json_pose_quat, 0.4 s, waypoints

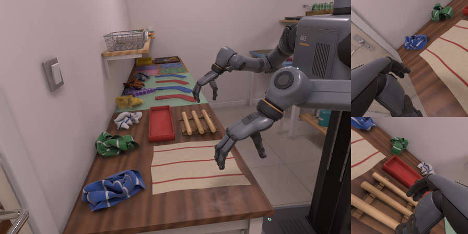R 458 -272 939, 0 -1 -100, 100 1 0, 63, tips 17 6 124, 27 85 125, 6 86 125, -16 86 121. L 456 269 962, -1 1 -100, -100 1 1, 96, tips 17 13 122, 29 -106 123, 6 -107 125, -18 -107 121. Base. Camera 632 783 1325, -1 -91 -41, -100 5 -8
{"right": {"position": [0.458, -0.272, 0.939], "rotation": [0.002, 0.705, 0.709, -0.002], "gripper": 0.063, "thumb": [0.017, 0.006, 0.124], "index": [0.027, 0.085, 0.125], "middle": [0.006, 0.086, 0.125], "ring": [-0.016, 0.086, 0.121]}, "left": {"position": [0.456, 0.269, 0.962], "rotation": [0.000, 0.704, -0.710, -0.006], "gripper": 0.096, "thumb": [0.017, 0.013, 0.122], "index": [0.029, -0.106, 0.123], "middle": [0.006, -0.107, 0.125], "ring": [-0.018, -0.107, 0.121]}, "base": [0.000, 0.000, 0.000]}

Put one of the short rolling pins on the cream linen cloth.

{"right": {"position": [0.457, -0.266, 0.916], "rotation": [0.002, 0.708, 0.706, -0.001], "gripper": 0.035, "thumb": [0.018, 0.028, 0.122], "index": [0.025, 0.071, 0.124], "middle": [0.006, 0.075, 0.124], "ring": [-0.015, 0.074, 0.121]}, "left": {"position": [0.456, 0.268, 0.962], "rotation": [0.000, 0.707, -0.707, 0.000]}}
